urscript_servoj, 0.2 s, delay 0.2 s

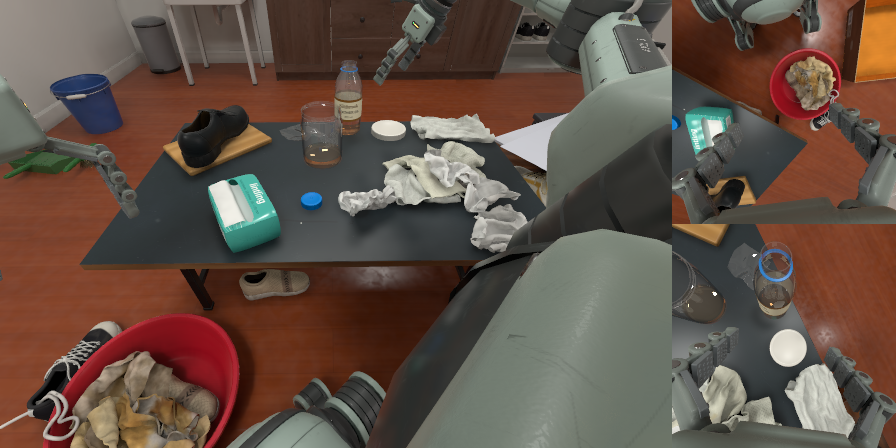R joints 107 75 -103 45 109 -74 -41, 578 -721 168, 47 7 -88, 15 -99 0, 116. L joints 104 21 -89 100 104 -94 80, 481 -11 186, 0 0 -100, 0 100 0, 116. Torso joints 14. Camera 125 -58 426, 49 -51 -71, -72 -70 0
servoj([1.8659, 1.3151, -1.7904, 0.7884, 1.8954, -1.2867, -0.7106]) # right
rq_move(0) # right
servoj([1.8182, 0.3587, -1.5511, 1.7426, 1.8172, -1.6347, 1.3947]) # left
rq_move(0) # left
set_torso([0.014])

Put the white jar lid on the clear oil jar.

servoj([1.7699, 1.2119, -1.8550, 0.5266, 2.0685, -1.2543, -0.9007]) # right
servoj([1.8193, 0.3587, -1.5502, 1.7417, 1.8187, -1.6362, 1.3943]) # left
set_torso([0.013])
